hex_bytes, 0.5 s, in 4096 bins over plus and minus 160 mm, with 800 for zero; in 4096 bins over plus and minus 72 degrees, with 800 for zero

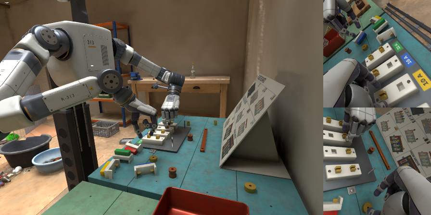R -67 241 576, 0 100 0, 92 0 40, 13, tips 15 27 124, 15 66 126, 6 43 74, -10 41 66, -21 39 60. L 15 284 778, -1 100 -1, 34 2 94, 15, tips 15 -26 124, 15 -67 125, 7 -45 68, -10 -41 59, -22 -41 54. Base. Camera 1138, -1 25 97, 100 5 0

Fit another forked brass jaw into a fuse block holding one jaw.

800800800800800800DEF8008008008008008008008008008008008008008008005A3A146A17FC7FC760DED7FF7EB80D80582280180181584B8028058267FD802824800800800
